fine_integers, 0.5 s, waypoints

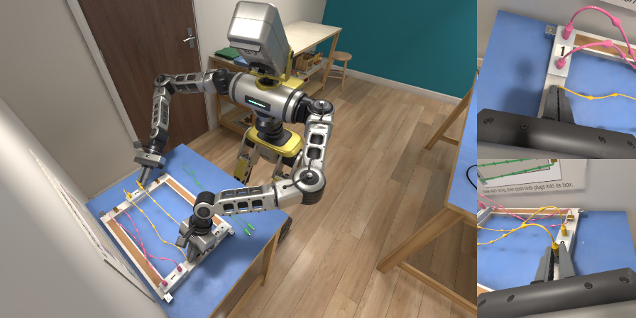R 548 -246 65, 81 30 -50, 35 -94 0, 10. L 623 114 36, 45 -2 -89, -5 -100 -1, 1. Base. Camera 736 403 741, -55 -44 -71, -62 79 -1
54784,-24620,6479,-25396,-4538,-14646,1040,62329,11408,3643,30506,-869,7318,75,0,0,0

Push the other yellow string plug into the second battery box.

54734,-24536,3572,-25347,-4544,-14734,35,62330,11408,3641,30505,-869,7319,39,16,-2,0
